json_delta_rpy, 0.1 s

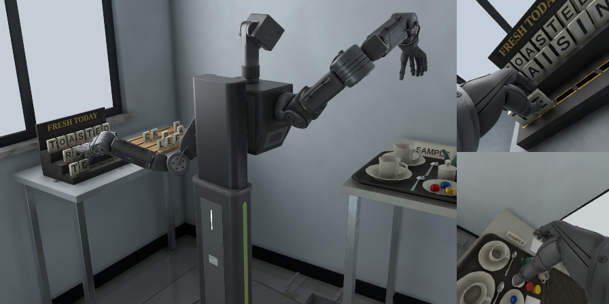R 359 -439 420, 0 0 -100, 100 0 0, 81, tips 13 -10 103, 18 89 104, 3 90 105, -11 90 102, -24 88 86. L -320 602 47, -7 43 -90, 15 -89 -44, 12, tips 11 -27 104, 20 -51 106, 5 -52 106, -9 -36 47, -18 -35 43. Base. Camera -1222 -1163 713, 67 67 -32, 70 -71 -3

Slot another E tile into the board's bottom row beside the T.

{"left": {"position": {"x": 8.4, "y": 1.4, "z": 7.6}, "grip": 0.27, "ring": {"ring_x": 0.0, "ring_y": 0.1, "ring_z": 2.1}, "little": {"little_x": -0.1, "little_y": 1.2, "little_z": 2.3}}}
